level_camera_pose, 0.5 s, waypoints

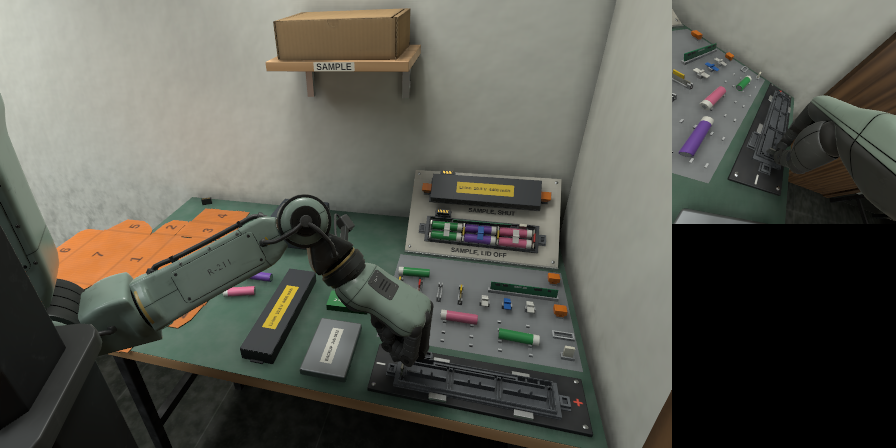R 73 519 470, 8 100 -4, 90 -8 -44, 0, tips 20 47 149, 22 65 150, 8 53 80, -13 50 72. Base. Camera 578, -3 51 86, 100 6 0
R518630367508600496590492456000t500500500i500500500m500500500r500500500 B500500500

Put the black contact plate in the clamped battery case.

R518631367508600496590491456001t501506498i501495499r500499501
